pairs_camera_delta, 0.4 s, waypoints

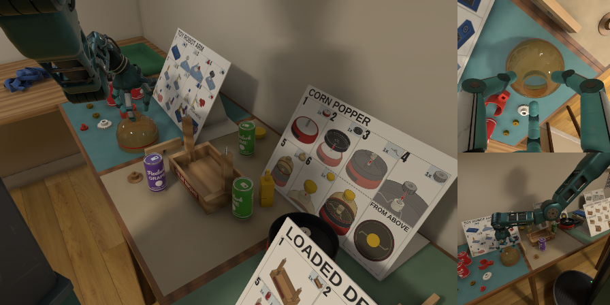R -312 -136 1103, 1 79 61, -79 38 -49, 62, tips 0 -39 153, 34 20 152, -34 20 153. Base. Camera 1455, -1 -80 -60

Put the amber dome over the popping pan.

position x=+0 y=+11 z=+8 rotation rx=+0.1 ry=+0.0 rz=+0.0 grip=+1 thumb thumb_x=+0 thumb_y=+0 thumb_z=+0 index index_x=+0 index_y=+0 index_z=+0 middle middle_x=+0 middle_y=+0 middle_z=+0 | base forward=+0 left=+0 turn_left=+0.0
